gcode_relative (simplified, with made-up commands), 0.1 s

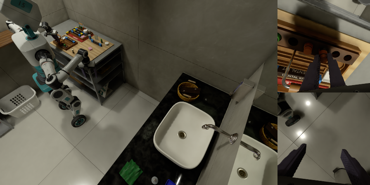R 278 -470 1033, 0 0 -100, 74 -67 0, 87. L 345 481 910, 26 22 -94, -65 76 0, 18. Base. Camera -34 -1420 2007, 42 43 -80, 73 -68 1

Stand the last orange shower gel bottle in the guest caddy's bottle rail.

T2 G91 G1 X0.0 Y0.0 Z-4.3 A0.0 B0.0 C0.0 S16.1
